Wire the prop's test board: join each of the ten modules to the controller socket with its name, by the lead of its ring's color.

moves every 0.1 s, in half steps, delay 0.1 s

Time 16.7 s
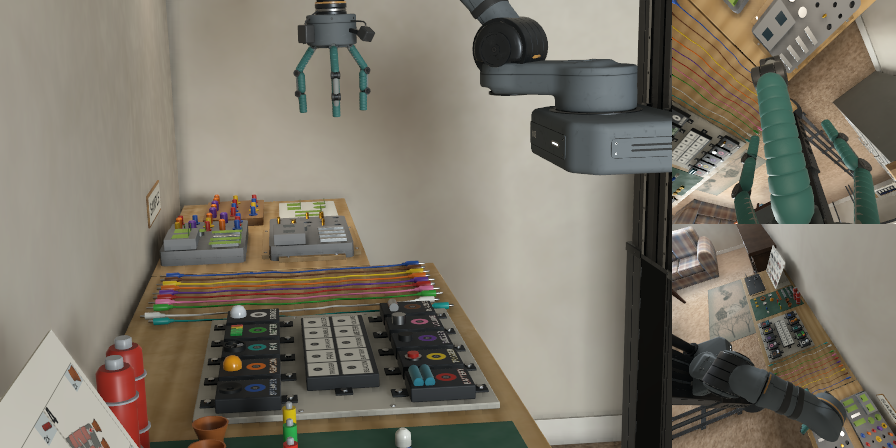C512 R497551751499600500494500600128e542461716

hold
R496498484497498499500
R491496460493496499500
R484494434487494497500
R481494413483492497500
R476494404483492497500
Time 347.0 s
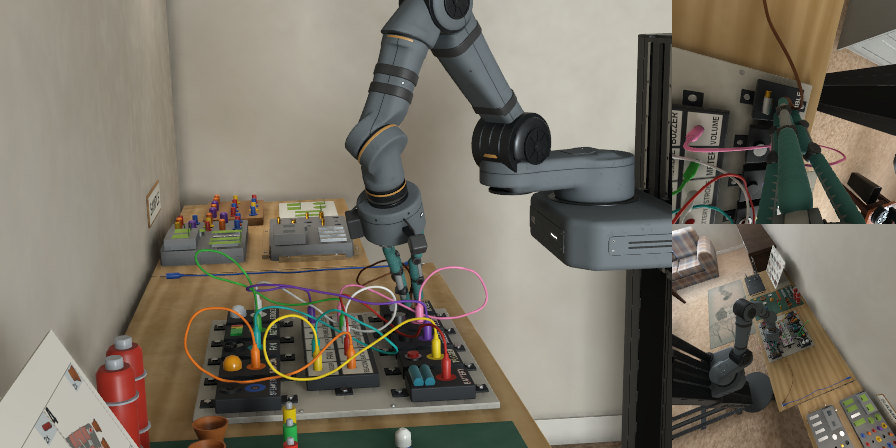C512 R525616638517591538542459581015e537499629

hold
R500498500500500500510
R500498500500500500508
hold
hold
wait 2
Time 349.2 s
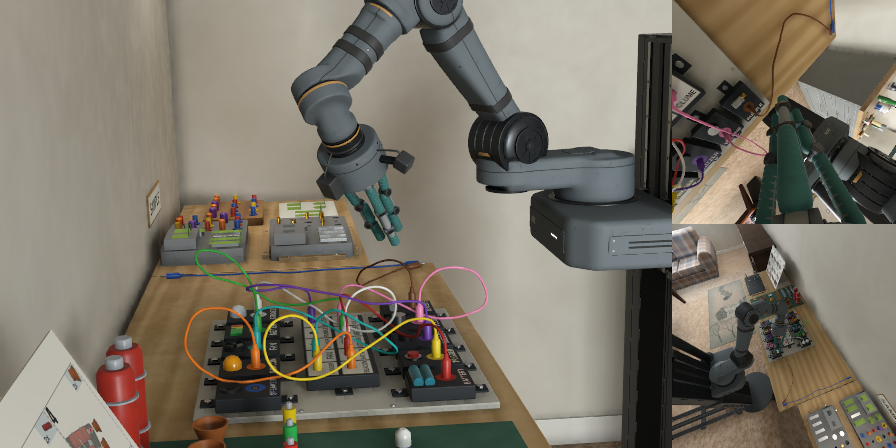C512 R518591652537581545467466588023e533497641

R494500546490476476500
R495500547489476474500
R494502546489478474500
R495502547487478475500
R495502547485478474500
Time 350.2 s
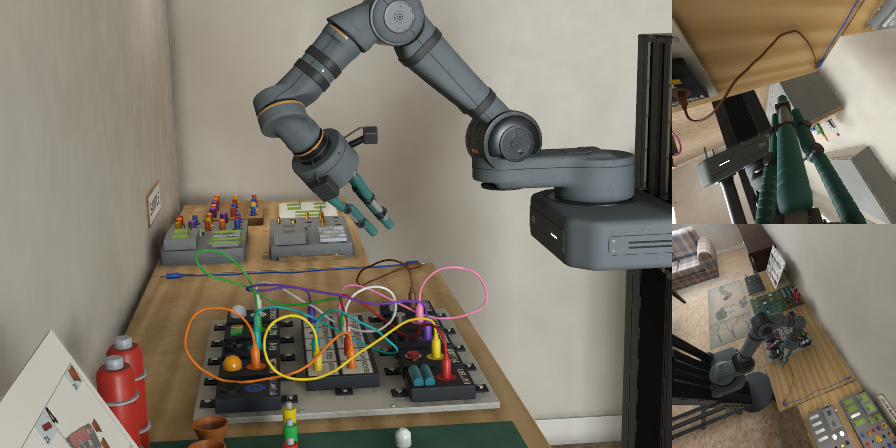C512 R515593678555572542428515568023e520505657

R493510548479482477500
R492510551477482478500
R492510551477484478500
R492512551476484479500
R491514549476486479500
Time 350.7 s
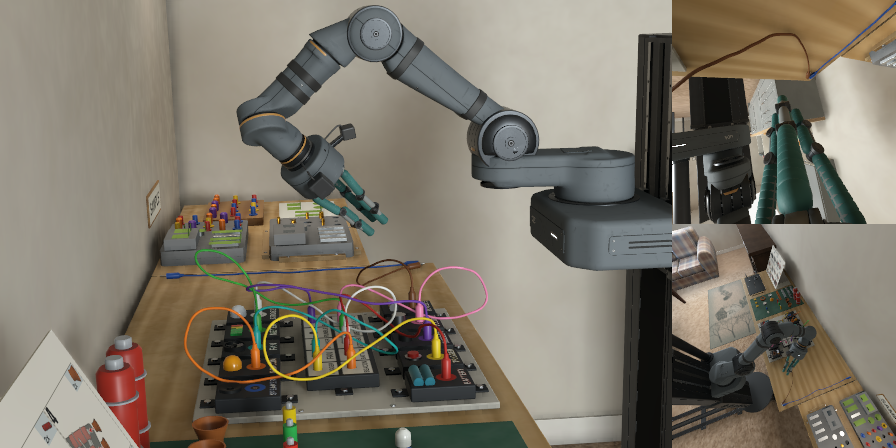C512 R513596692564568536425545549023e513512668

R492514551474486480500
R494514550472486481500
R492512551473488482500
R491514549471488483500
R495518547469488484500
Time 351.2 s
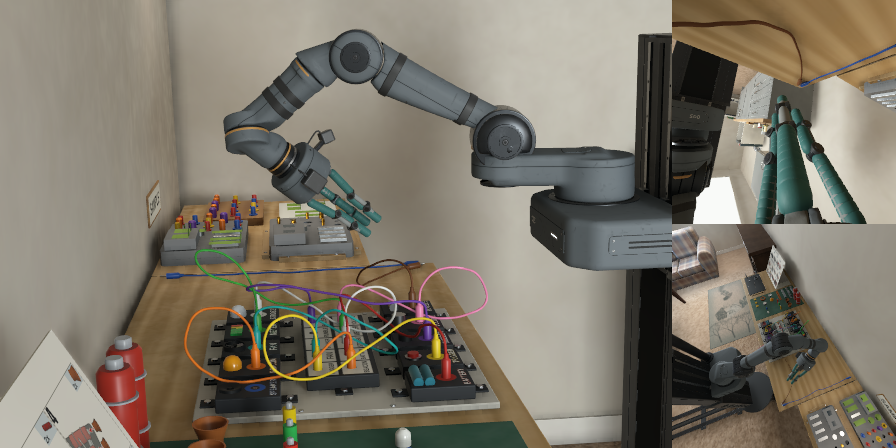C512 R510600706572563527431568525023e507522681

R499522546469488484500
R503530537470490486500
R509538527471490488500
R514540518473492491500
R513536509478494493500
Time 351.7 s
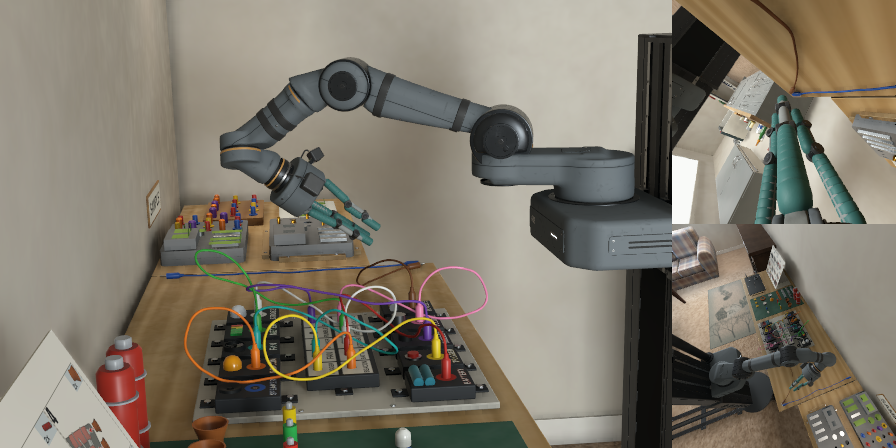C512 R512609715578560517440580498023e504534692

R512528505485496497500
R507520501490496498500
R503510501
R500502500
R500500500500500500500
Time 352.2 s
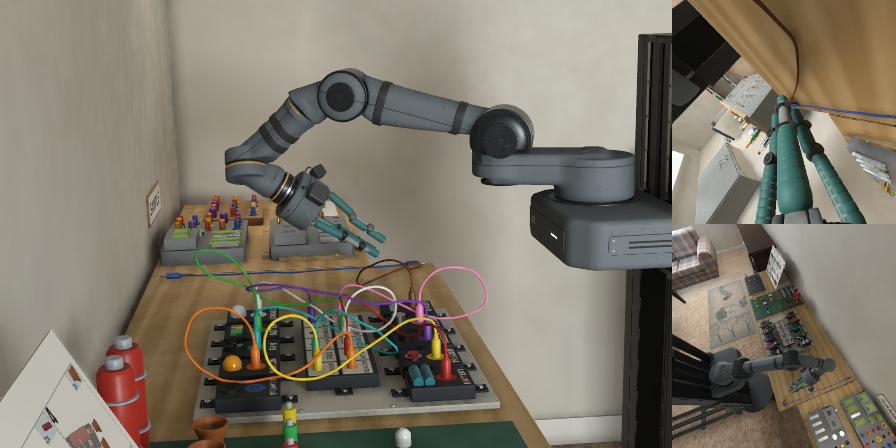C512 R514613716580559514442581490023e503537694

R500500500
hold
R501500502500500500494
R511504508500494500500
R520508517500488500500
R529512526500484500500
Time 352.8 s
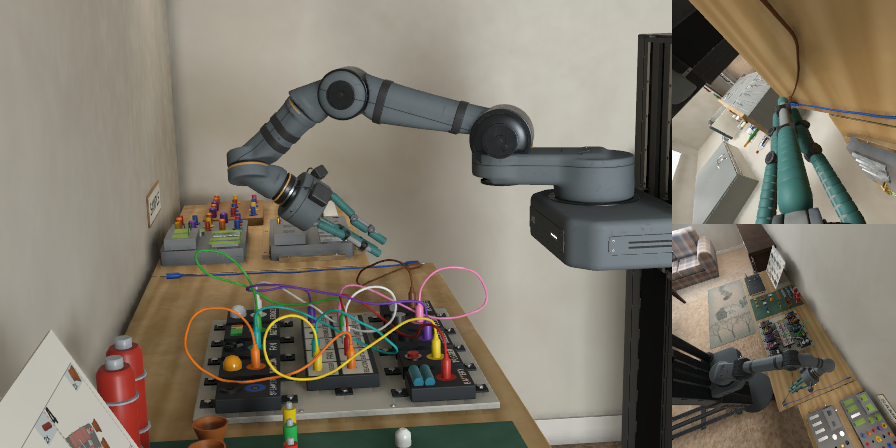C512 R516614718579559517443581487017e504536694

R535516529500480500500
R538518530500480500500
R534518528500480500500
R523522520500486500500
R512526510
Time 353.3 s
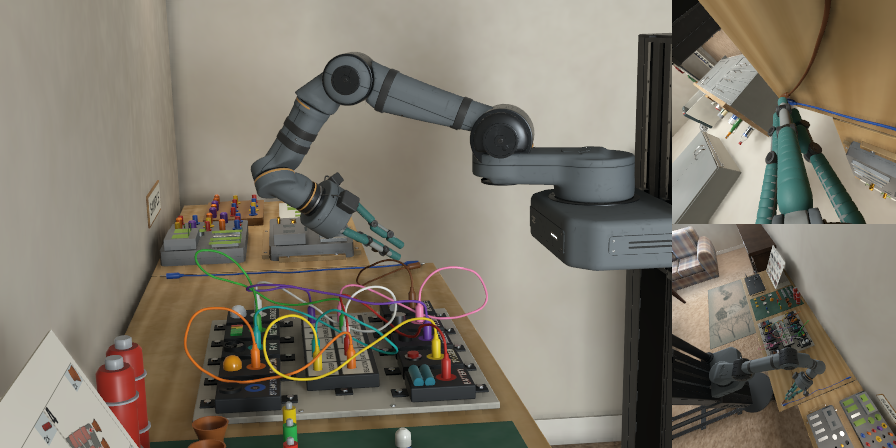C512 R525620725575559531446581478017e506530694

R505522504498498501500
R501516502
R500512500
R499510498501500502483
R499508498
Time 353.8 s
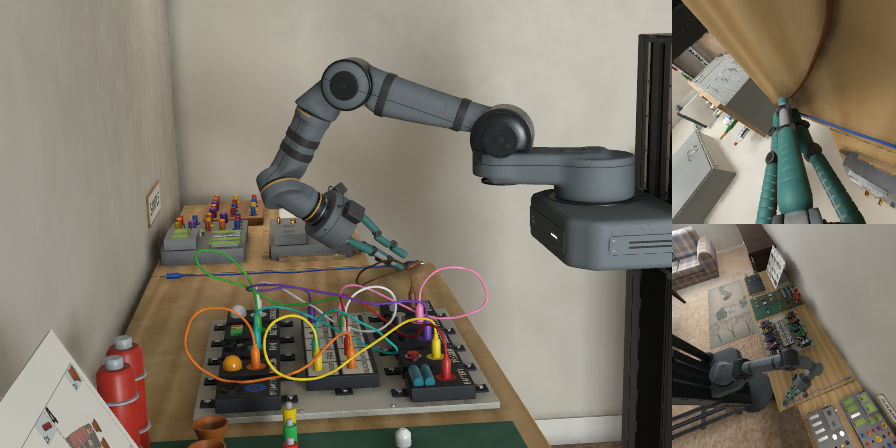C512 R526624726575559531446581477016e505533695

R498506501
R497506504
R499506503
hold
hold
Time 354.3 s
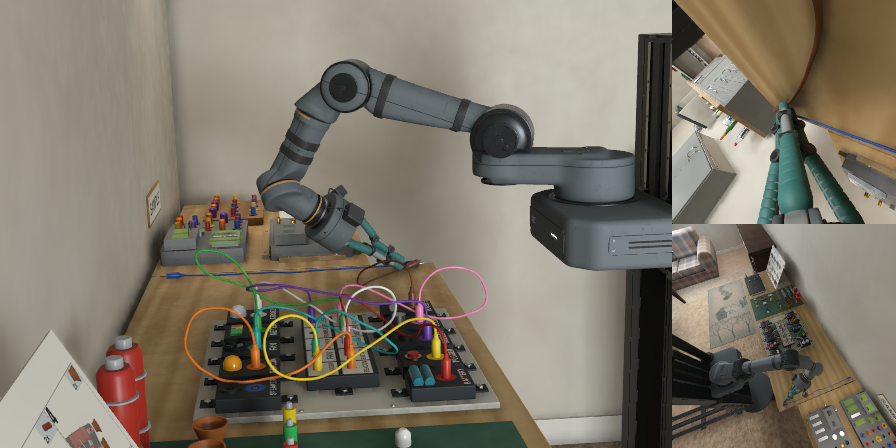C512 R526625725574559531445581477002e504534695

R501498502
R500492500
R500492496
R499496489
R498500487
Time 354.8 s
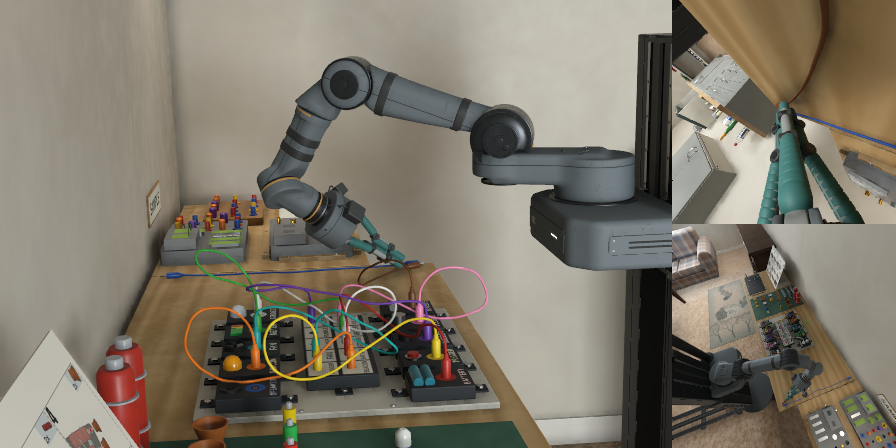C512 R526624725574559531445580477002e505532694

R498500487
R499500489
R501500493500500500521
hold
hold
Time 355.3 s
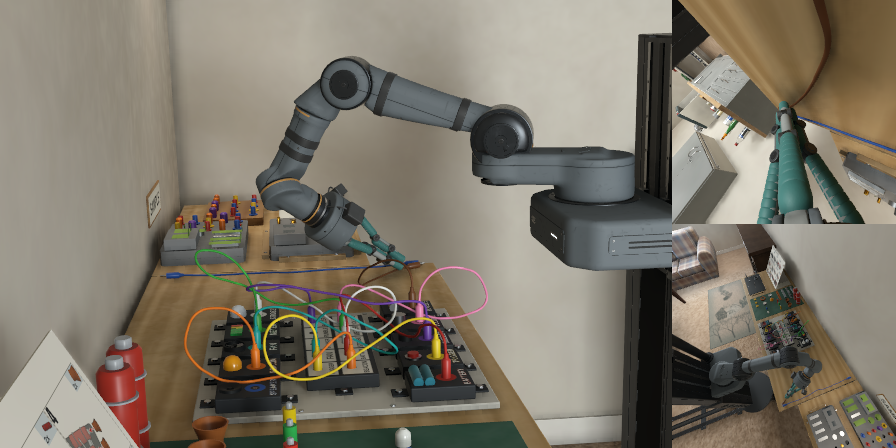C512 R526624722574559531445581477010e504532692

hold
hold
hold
R499496498
R497482499501500497500
R495468498502500495500
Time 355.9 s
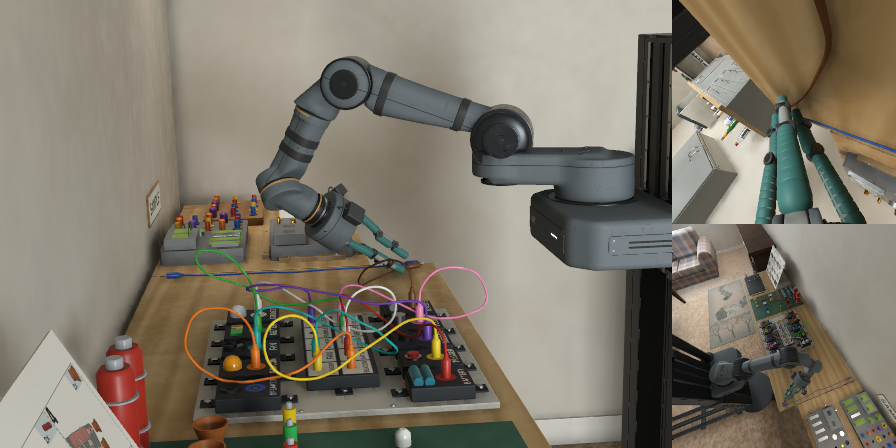C512 R525623722574559531446581477023e505531692

R489476496504500491500
R486490494505500488500
R487500493505500488500
R490502494504500491500
hold
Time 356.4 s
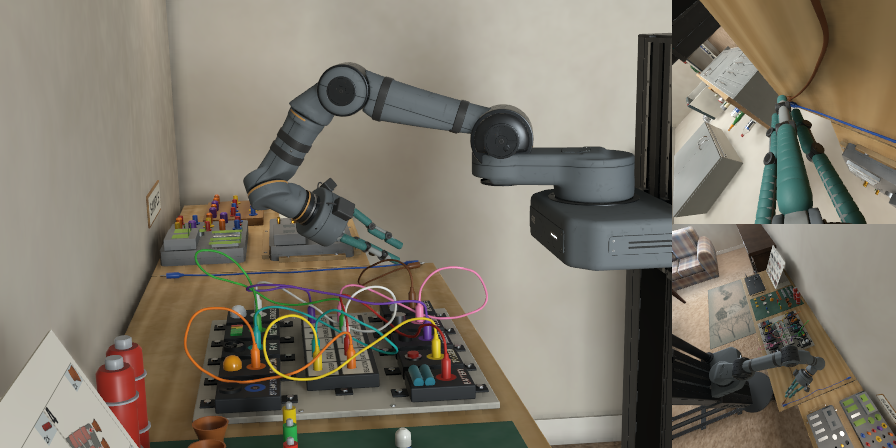C512 R522619721579551533453586480023e502537689

hold
hold
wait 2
R501500502
hold
hold
